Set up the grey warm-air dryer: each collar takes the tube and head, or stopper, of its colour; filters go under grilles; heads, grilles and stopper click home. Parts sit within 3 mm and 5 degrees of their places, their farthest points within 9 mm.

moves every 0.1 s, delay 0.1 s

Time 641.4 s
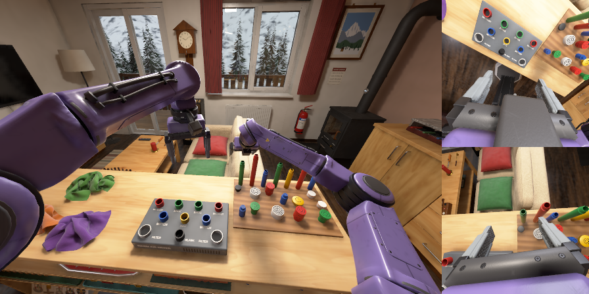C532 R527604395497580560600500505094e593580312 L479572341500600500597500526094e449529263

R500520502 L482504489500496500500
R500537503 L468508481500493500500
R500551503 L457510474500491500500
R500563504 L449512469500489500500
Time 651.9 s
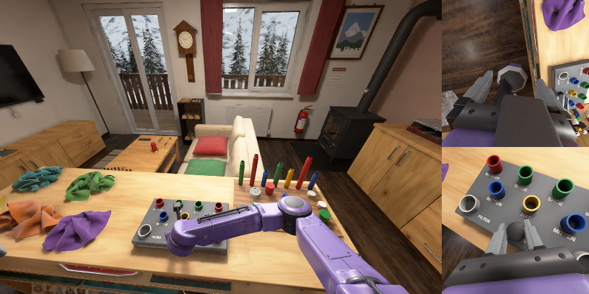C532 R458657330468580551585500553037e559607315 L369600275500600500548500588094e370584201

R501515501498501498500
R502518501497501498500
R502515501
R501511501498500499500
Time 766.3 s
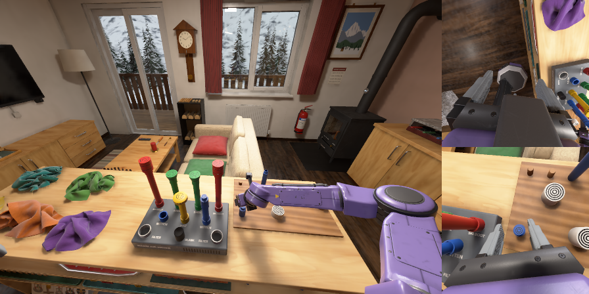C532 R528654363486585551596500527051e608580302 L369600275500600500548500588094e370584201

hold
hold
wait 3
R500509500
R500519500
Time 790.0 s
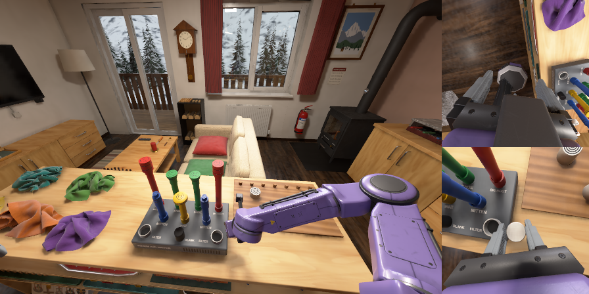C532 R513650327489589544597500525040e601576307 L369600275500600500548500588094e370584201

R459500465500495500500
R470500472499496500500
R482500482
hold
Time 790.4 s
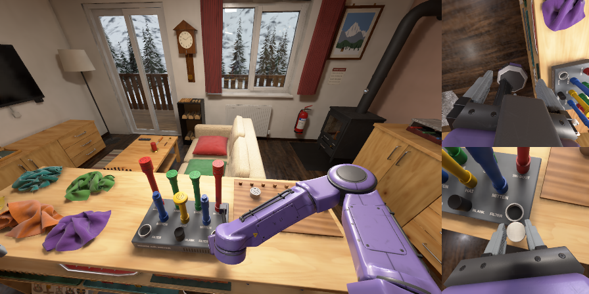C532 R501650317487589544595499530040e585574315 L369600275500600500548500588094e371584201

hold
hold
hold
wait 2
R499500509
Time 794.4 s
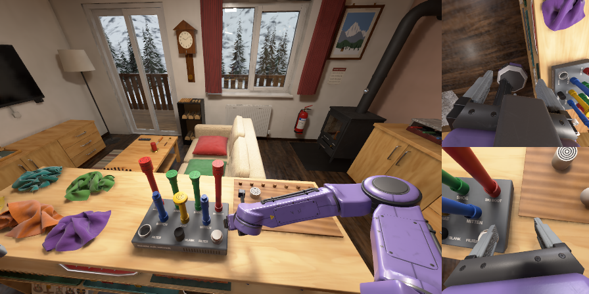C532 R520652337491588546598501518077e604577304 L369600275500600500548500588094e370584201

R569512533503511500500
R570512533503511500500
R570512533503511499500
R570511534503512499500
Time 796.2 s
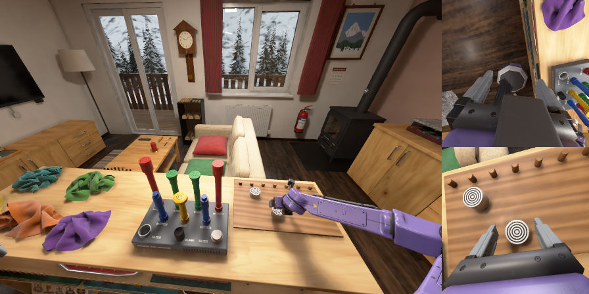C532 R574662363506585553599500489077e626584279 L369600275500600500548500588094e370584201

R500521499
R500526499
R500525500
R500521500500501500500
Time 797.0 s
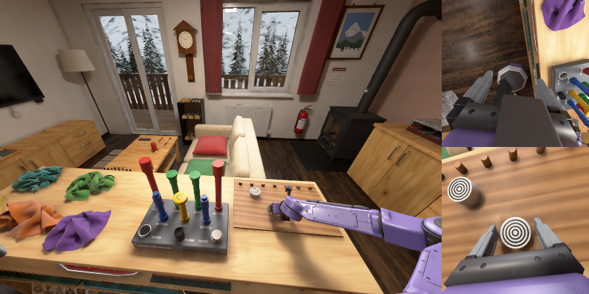C532 R574673363506585553599500488077e623584283 L369600275500600500548500588094e370584201

hold
R500500500500500500460
R500500500500500500460
R500500500500500500460
R500500500500500500490
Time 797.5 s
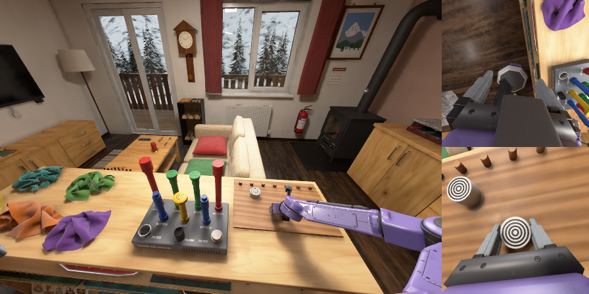C532 R574673363506585553599500488058e623584284 L369600275500600500548500588094e370584201

R500498500500500500490
R499492499500499500490
R497484498
R488479493500498500500
R477478487500497500500
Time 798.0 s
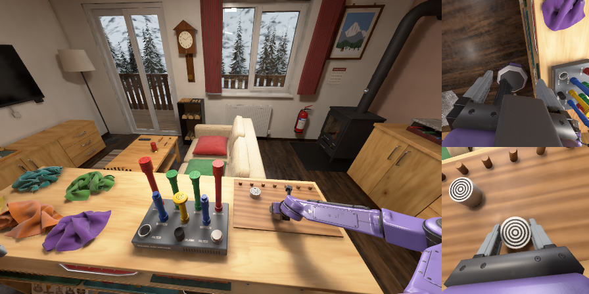C532 R574672363506585553599500488057e624584283 L369600275500600500548500588094e370584201

R462478478500496500500e498499501
R450479471500494500500e495498508
R441479467500493500500e491497516
R437480464500493500500e487495522
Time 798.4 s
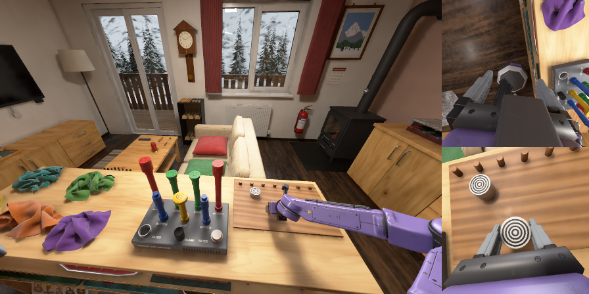C532 R565664358504585553600500492057e624583282 L369600275500600500548500588094e370584201

R436480463500493500500e482495528
R435480463500493500500
R435480464500492500500
R434480465500492500500
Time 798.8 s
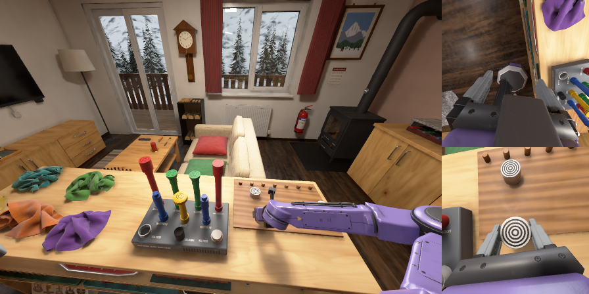C532 R549659349501585553600500499057e619582290 L369600275500600500548500588094e370583201

R433480466500492500500
R433482466499492500500
R433484464499491500500
R434487462499490500500
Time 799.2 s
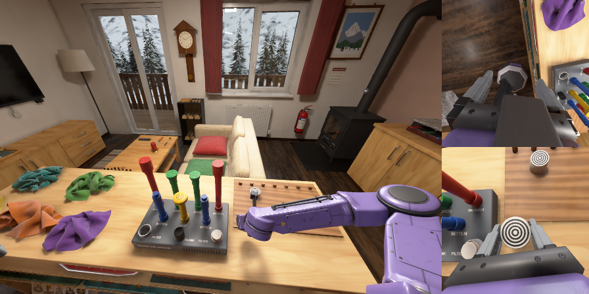C532 R526652337496585553600500508057e607578302 L369600275500600500548500588094e370584201

R436491458500489501500
R438494455500488501500
R445499454500488501500
R451502457500488500500
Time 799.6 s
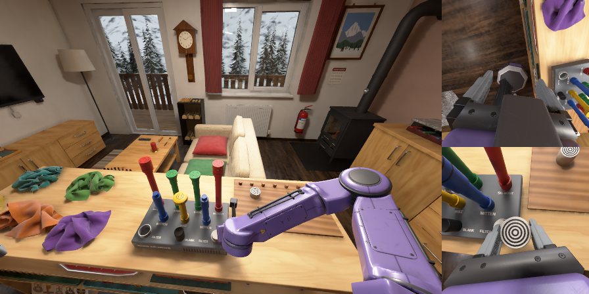C532 R507649325491585552598500518057e589575313 L369600275500600500548500588094e370584201

R462504465500490500500
R471504475500492500500
R483503485
hold
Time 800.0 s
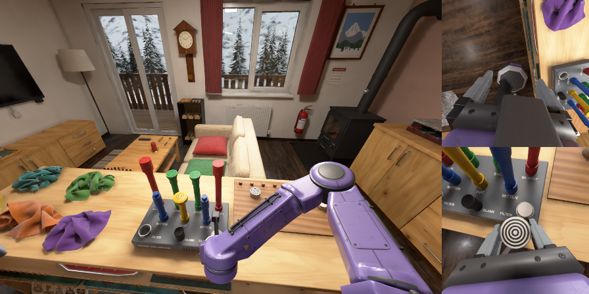C532 R494650313485585551596499529057e574575318 L369600275500600500548500588094e371584201

hold
hold
R500499499
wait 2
R500500500
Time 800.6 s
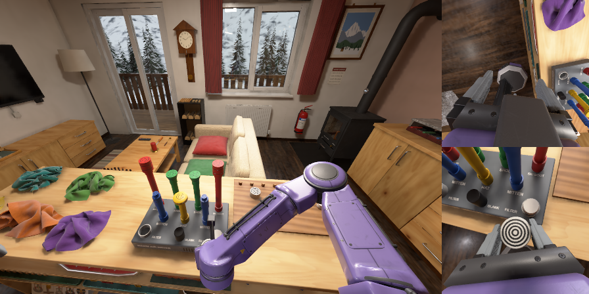C532 R491650311484585551595500531057e571575318 L369600275500600500548500588094e370584201

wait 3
R503500508
R506500517
R511501529
R514502537
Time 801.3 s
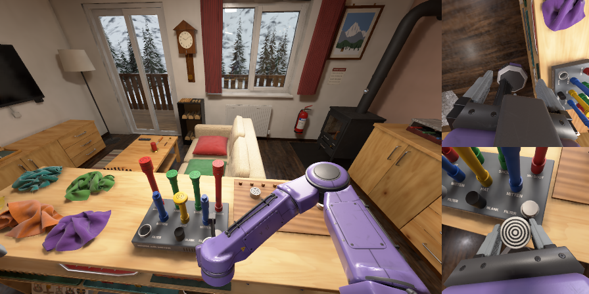C532 R492650313484585551595499531057e573575318 L369600275500600500548500588094e371584201

R515503538
R513504534
R510506527
R507509520
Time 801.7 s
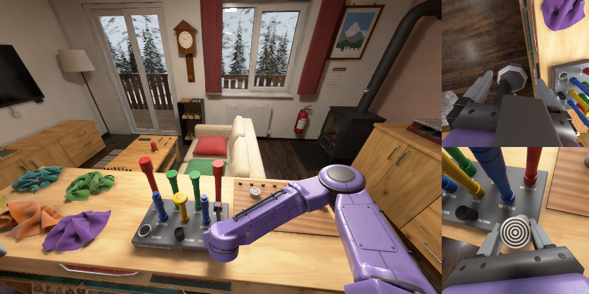C532 R496651325484585551595500531057e581576316 L369600275500600500548500588094e370584201

R505511513
R503513508
R502512504
R501511501
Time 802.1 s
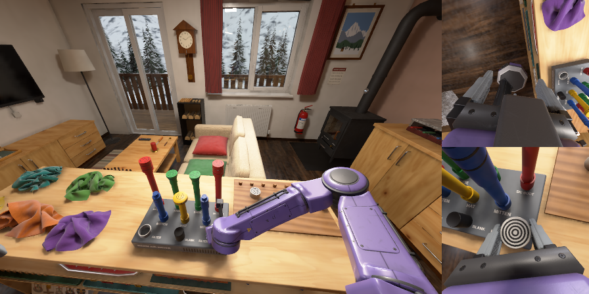C532 R497654329484585551595500531057e584578315 L369600275500600500548500588094e370584201

R500509500
R500508500
hold
hold
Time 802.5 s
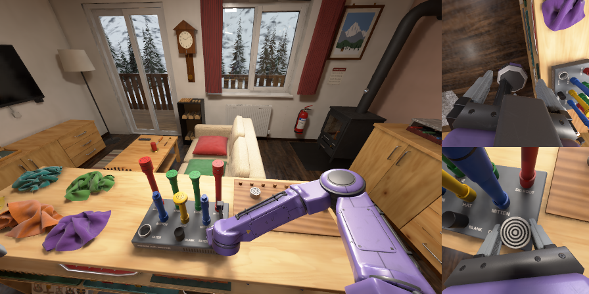C532 R498657329484585551595499531057e583580316 L369600275500600500548500588094e370584201

hold
R500501500
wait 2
R500504500
R500507500
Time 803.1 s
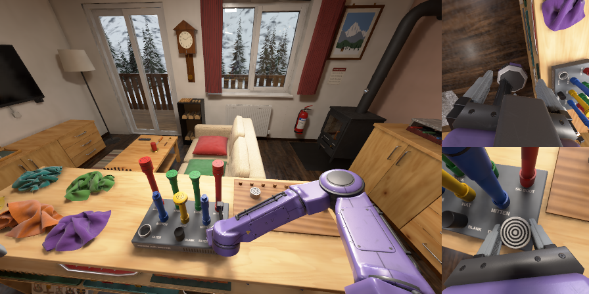C532 R498658329484585551595500531057e583580316 L369600275500600500548500588094e370584201

R500509500
R501509500
R501511500499500500500
R502513500498500500500
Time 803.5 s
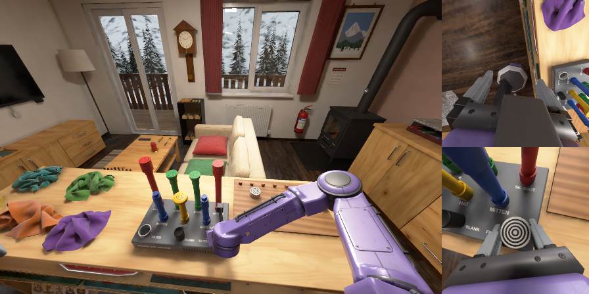C532 R498660329484585551595500531057e583581316 L369600275500600500548500588094e370584201

R502513501
R502512501498500499500
R501507500499500499500
R500500501500500500500e501504499
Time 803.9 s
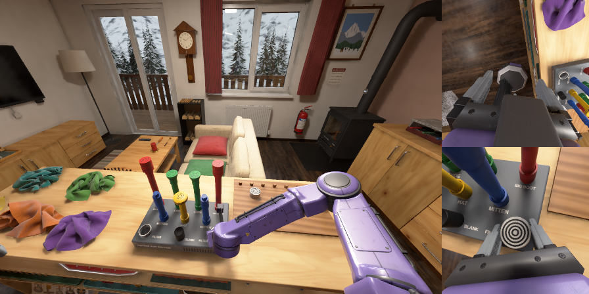C532 R497662330483585550595500531057e583582317 L369600276500600500548500588094e370584202

R500499501e501502500
hold
hold
hold
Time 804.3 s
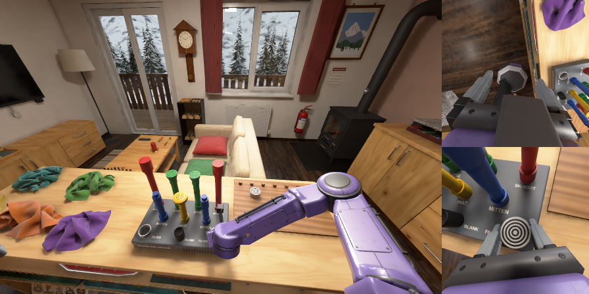C532 R497661329483585550595500531057e583583316 L369600275500600500548500588094e370584201

hold
hold
R500499501500500500514
hold
hold
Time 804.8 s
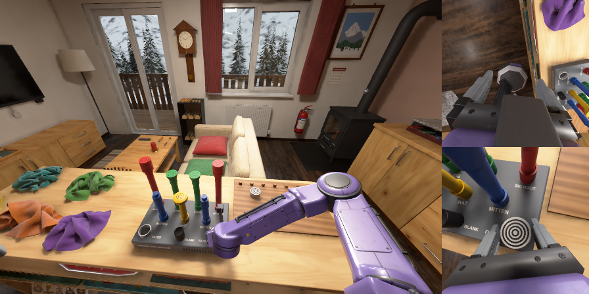C532 R497661329483585550595500531072e583583316 L369600275500600500548500588094e370584201

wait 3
R501495497
R502487494
R504478491
R507474491
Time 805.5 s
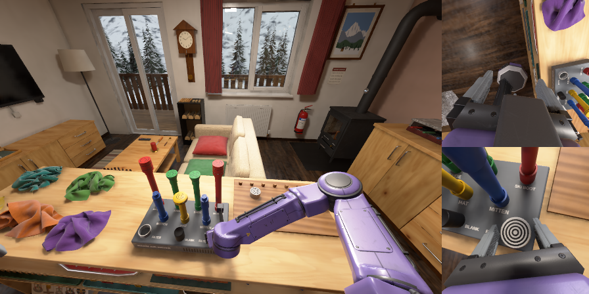C532 R498660329483585550595500531071e583582316 L369600275500600500548500588094e370584201

R515474496
R526478505
R539481516
R552485525500501500500
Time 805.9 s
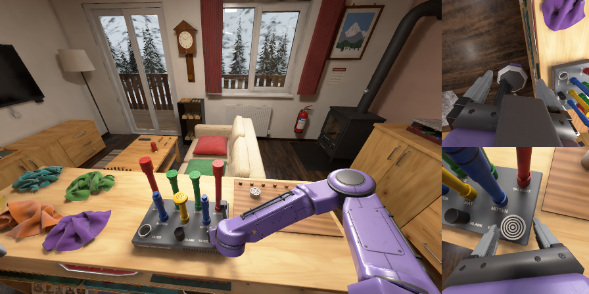C532 R501652327483585550595500531071e589578314 L369600275500600500548500588094e371584201

R561487531
R566489533
R568490534500501500500
R569490533
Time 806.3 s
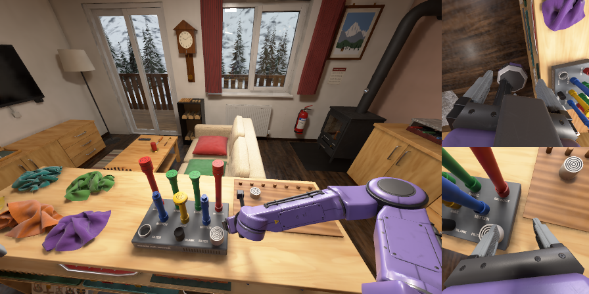C532 R518648335484585550595500531071e607577303 L369600275500600500548500588094e370584201

R570491532
R571492530
R571493529
R572494528
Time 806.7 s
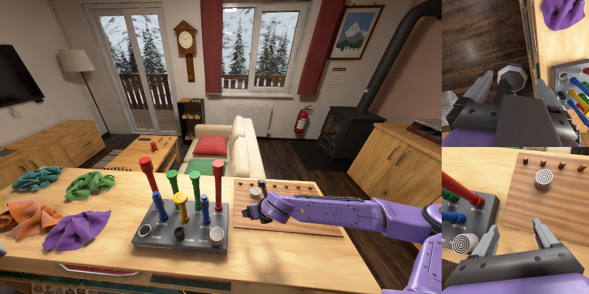C532 R536645344484585550595500530071e623580285 L369600275500600500548500588094e370584201

R572494528500501499500
R573495527
R573497527
R573499526
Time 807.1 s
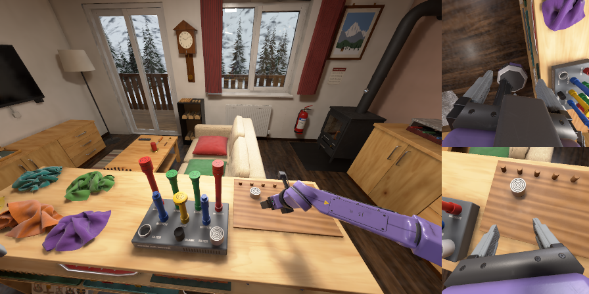C532 R557644353484585550595500530071e630585270 L369600275500600500548500588094e370584201

R573503525
R573506524500499500500e504504482
R573510523
R573514521
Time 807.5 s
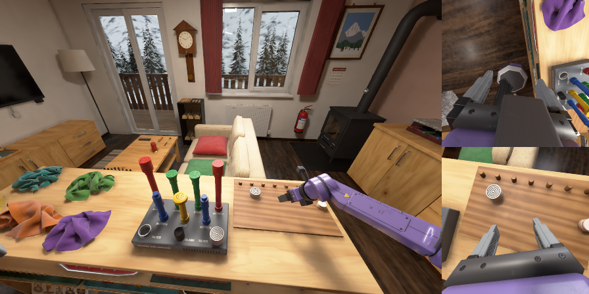C532 R582644362484585550595500530071e632588262 L369600275500600500548500588094e370584201

R573519518501499500500
R572524516
R571528514
R570531512500499499500
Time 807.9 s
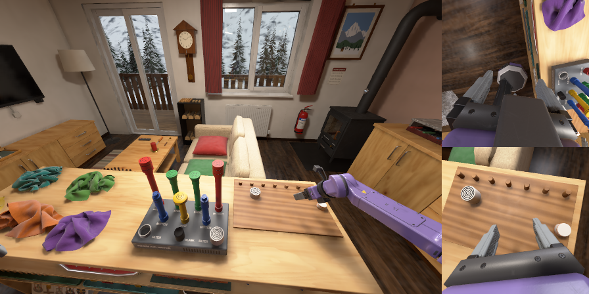C532 R604649368483585550595501531071e632589260 L369600275500600500548500588094e370584201

R566531511500499499500
R561530509
R551525508
R541519506
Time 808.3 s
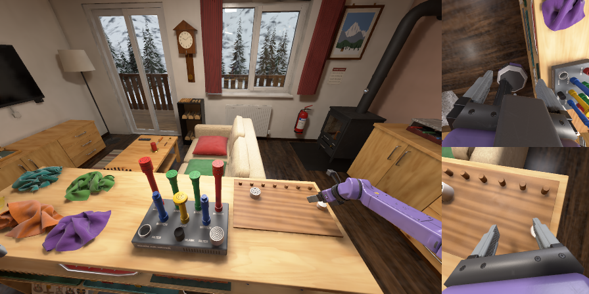C532 R621657371482585550595501532071e631588264 L369600275500600500548500588094e370584201

R528512504
hold
R507503501
hold
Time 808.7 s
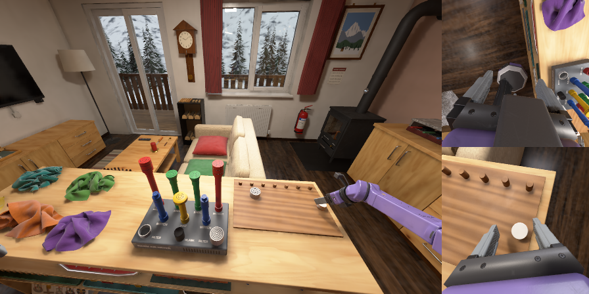C532 R634663373483585550595500532071e630587268 L369600275500600500548500588094e370584201

hold
hold
hold
hold
R501508500500500500487
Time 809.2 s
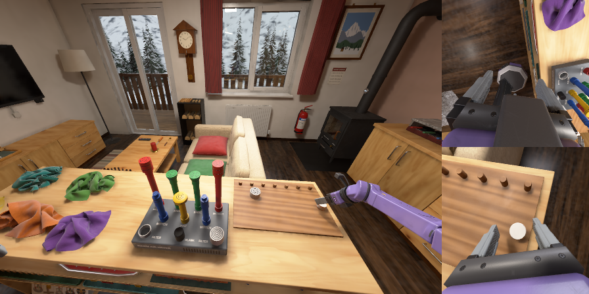C532 R635664373483585550595500532071e630587269 L369600275500600500548500588094e370584201

R501515501
R502520501
R501520501
R501515501
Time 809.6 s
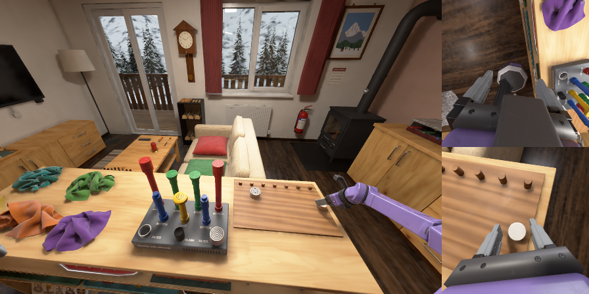C532 R635668374483585550595500532058e629586271 L369600275500600500548500588094e370584201

hold
hold
hold
hold
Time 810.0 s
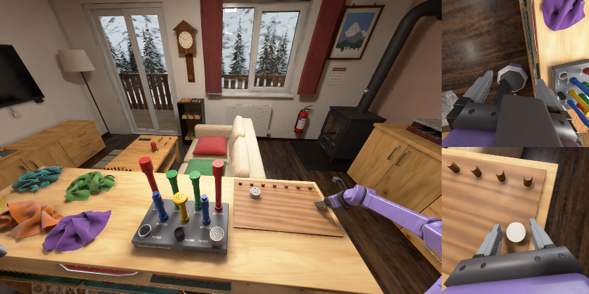C532 R635671374483585550595500532058e628586273 L369600275500600500548500588094e370584201

hold
R500500500500500500478
hold
hold
hold
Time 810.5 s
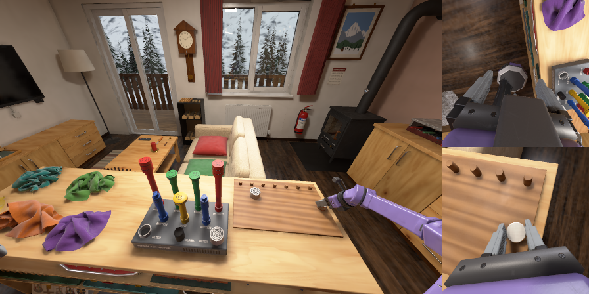C532 R635671374483585550595500532040e628586273 L369600275500600500548500588094e370584201

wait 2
R500495499
R499486499
R491476498500499500500
R479468495500497500500
R464463492500496500500
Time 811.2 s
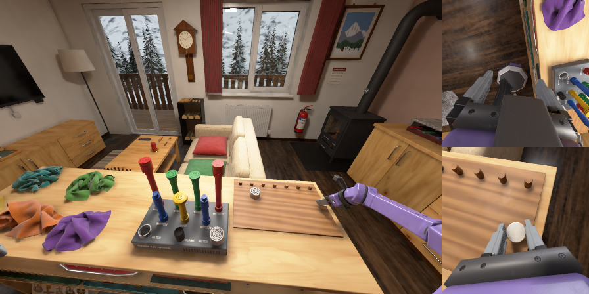C532 R634667373483585550594500533040e629586271 L369600275500600500548500588094e370584201

R450461489500495500500
R439462487500494500500
R433465485500494500500
R429468484500493500500
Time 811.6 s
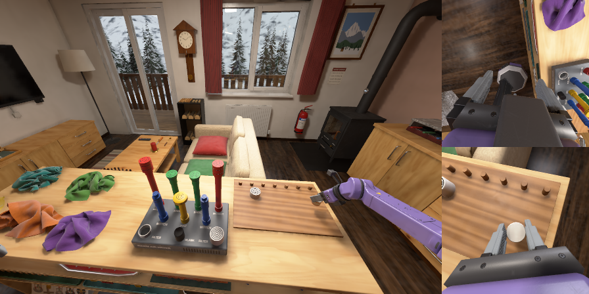C532 R619656370480585549593500538040e631589262 L369600275500600500548500588094e370584201

R427471483500493500500
R426474482500493501500e501498496
R425476481500494501500e501495499
R424479480500494501500
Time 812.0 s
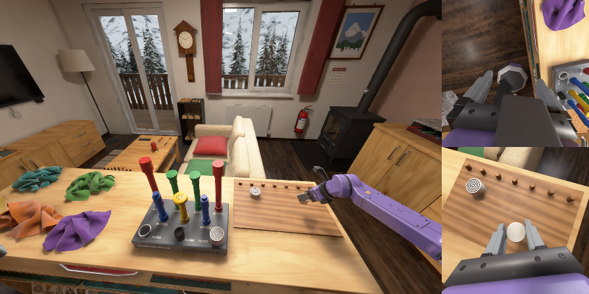C532 R598647365477585548590500544040e632590258 L369600275500600500548500588094e370584201

R424480479500494500500
R424483479500494500500
R424484478500494500500
R424487477500494501500
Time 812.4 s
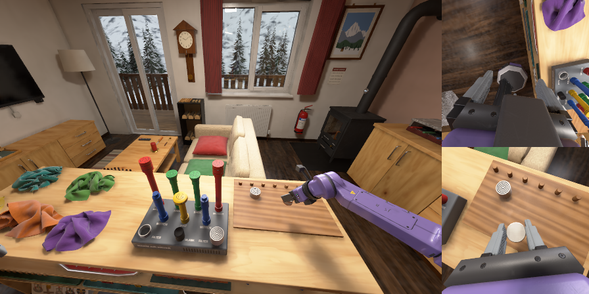C532 R575641359474585546587500549040e632588261 L369600275500600500548500588094e370584201

R424489475500494501500
R424492474500494501500
R424494473500495500500
R425495472500495500500
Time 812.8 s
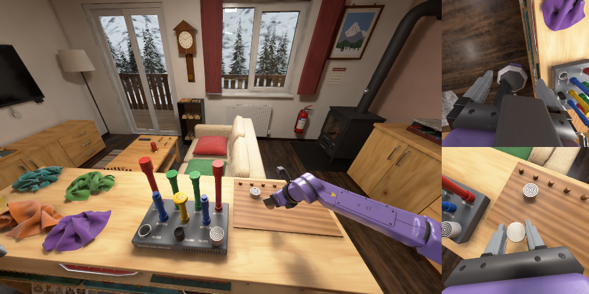C532 R552638352472585545584500554040e630585269 L369600275500600500548500588094e370584201

R425497471500495500500
R425499471500495501500
R425501471500495501500e462480555
R425502471500495501500e455482556
